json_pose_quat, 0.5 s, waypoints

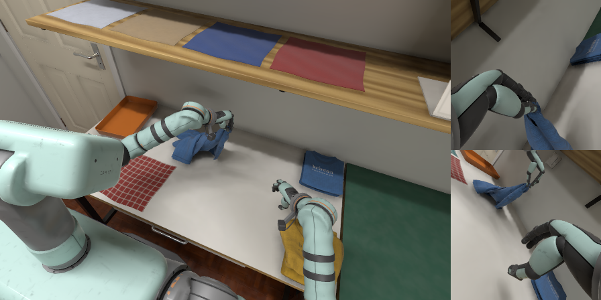R 448 -316 986, 22 16 -96, 79 55 27, 44, tips 13 11 104, 18 68 106, 4 68 105. L 639 -64 1043, 33 -18 -93, -82 44 -37, 0, tips 13 -32 105, 18 -42 105, 4 -41 105. Base. Camera 6 -273 1641, 64 22 -74, 38 -92 5
{"right": {"position": [0.448, -0.316, 0.986], "rotation": [0.063, 0.458, 0.878, 0.123], "gripper": 0.044, "thumb": [0.013, 0.011, 0.104], "index": [0.018, 0.068, 0.106], "middle": [0.004, 0.068, 0.105]}, "left": {"position": [0.639, -0.064, 1.043], "rotation": [0.097, -0.503, 0.843, -0.163], "gripper": 0.000, "thumb": [0.013, -0.032, 0.105], "index": [0.018, -0.042, 0.105], "middle": [0.004, -0.041, 0.105]}, "base": [0.000, 0.000, 0.000]}

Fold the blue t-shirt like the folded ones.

{"right": {"position": [0.448, -0.314, 0.987], "rotation": [0.064, 0.457, 0.879, 0.118], "index": [0.017, 0.067, 0.106]}, "left": {"position": [0.638, -0.063, 1.043], "rotation": [0.097, -0.503, 0.843, -0.164], "thumb": [0.019, -0.072, 0.079], "index": [0.014, -0.015, 0.089], "middle": [0.005, -0.027, 0.097]}, "base": [-0.002, -0.084, -0.001]}
